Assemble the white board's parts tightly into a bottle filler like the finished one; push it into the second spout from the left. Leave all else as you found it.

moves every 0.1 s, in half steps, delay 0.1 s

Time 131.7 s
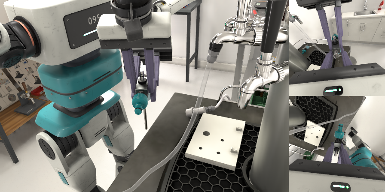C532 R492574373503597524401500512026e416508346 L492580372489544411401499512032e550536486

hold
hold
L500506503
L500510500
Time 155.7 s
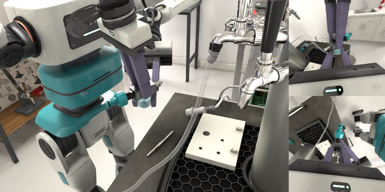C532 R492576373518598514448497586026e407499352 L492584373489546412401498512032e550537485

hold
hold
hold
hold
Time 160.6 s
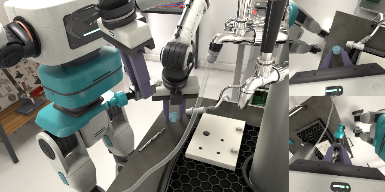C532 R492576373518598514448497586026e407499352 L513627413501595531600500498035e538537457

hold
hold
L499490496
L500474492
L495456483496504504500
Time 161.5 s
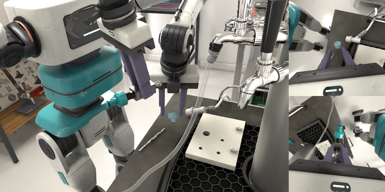C532 R492576373518597514448497585026e407499352 L510617407497598521599506487044e539533461

L455500463448550524500
L457500466448548518500
L464500470453542511500
L473506476463532507500
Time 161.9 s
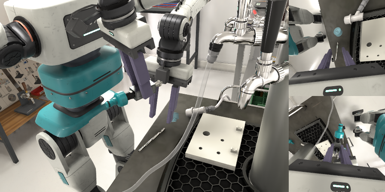C532 R492576373518597514448497585026e407499352 L501616399483598488586509449044e547538473

L482516484476520506500
L490516493487510504500e507514513
L496508498
R499498501
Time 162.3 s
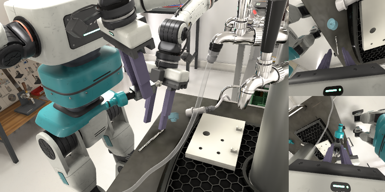C532 R492576373518598514448497586026e407499352 L497618395475593472575500434044e550543479

hold
hold
L502512496500502500479
L502524493500506500500
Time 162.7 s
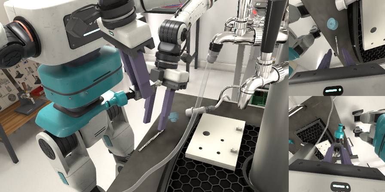C532 R492575373518598514448497586026e407499352 L497619395475593471575500434044e550543479

L497528491
L495528491
L493526493
L495522494
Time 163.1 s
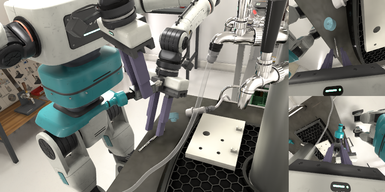C532 R492575373518598514448497586026e407499352 L496624393474593472573500432022e549547476

L496518496
L497512497
L499506499
hold
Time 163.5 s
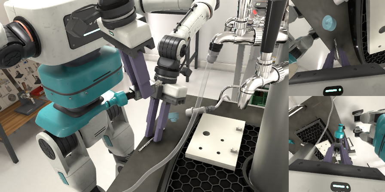C532 R492575373518598514448497586026e407499352 L495628392474593472573500432023e549549474

L500500500
hold
L500500500500500500477
hold
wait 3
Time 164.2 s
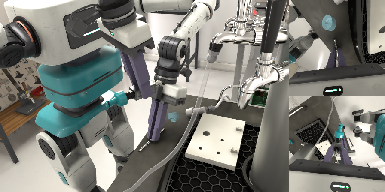C532 R492575373518598514448497586026e407499352 L495628392474593472573500432006e549549474

hold
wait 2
L503482503
L508464509503498500500
L516444520507484502500e502458520
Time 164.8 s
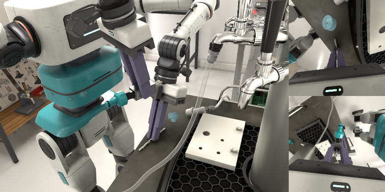C532 R492576373518598514448497586026e407499352 L495627392474593472573500432005e549548475

R501500501501498499500 L527434532514468501500
R504506507503488489500 L542436545523440501500
R507512513505474476500 L553444557530416500500
R511516517507462463500 L557448562530404497500e489430535
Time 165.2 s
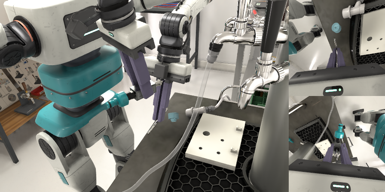C532 R493576374520597515445498583026e406500351 L502614399481595476589506454005e549538481

R513520523507452452500 L557450562528400495500e483430529
R515522527505448444500 L553456549524400494500e480438516
R516522529501448436500e433612448 L546462531519400491500e473442498
R515522527497450432500 L537470507515398486500e466446469
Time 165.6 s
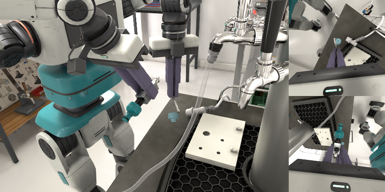C532 R495581379544584531422519560026e393515340 L514603412498599487596506528005e546523488

R512520524493456430500 L529476484511400482500e458450446
R510516523491464435500 L522480477505408482500e455458443
R510514523490470439500 L519482479499418482500e457466450
R508512520488476446500 L518484481496428481500e461472458
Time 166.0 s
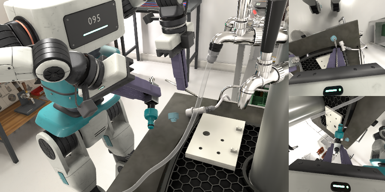C532 R498585385568557546427561532026e381538334 L521597410515599500551493586005e538513478

R505512514490484454500 L515488484496442484500e465478465
R505510512490488460500 L512490486495452486500
R504508513489488461500 L510488488495454486500
R504508513489490461500 L508488488495456486500
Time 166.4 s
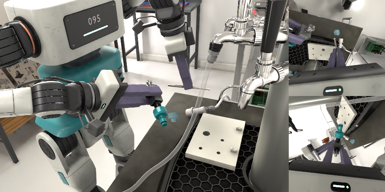C532 R500588388578534553451585517026e376552334 L524594407525596507506491599005e530508470

R504508510490492463500e496548504 L499490484495458486500
R504508510489494461500e500548506 L491490481494460484500
R502508511489496461500e500554508 L487492480492462486500
R502508511489498464500 L479494481495476491500
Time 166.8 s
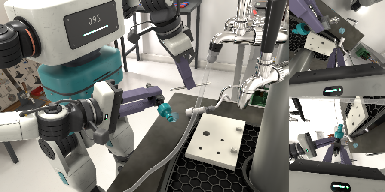C532 R501590391581516556476597507026e375563335 L524592403533594513472497596005e523505463

R503508509490498466500 L471498483
R501504507492498477500 L475500491
R500500503496500490500 L489500497500500500500
hold
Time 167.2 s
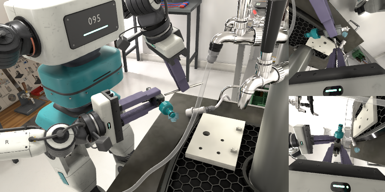C532 R501591392582500557499600500026e375574337 L519591400535593514462500592005e518505458

hold
R500500500 L493500498
L487500495
L487500495
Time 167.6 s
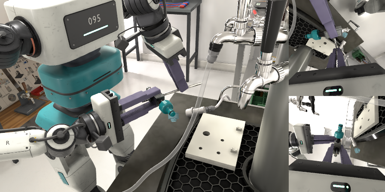C532 R501591393582500557500600500026e375574337 L518591399535593514462500592005e517505457

L489500497501498501500
L489500497
L490500495
hold
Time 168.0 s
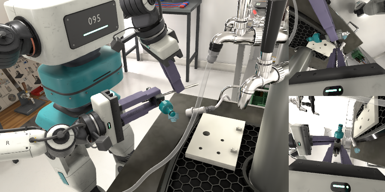C532 R501591393582500557500600500026e375574337 L515591398534593515461499592005e516505456

hold
L500500500
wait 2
L496500498
L492500497
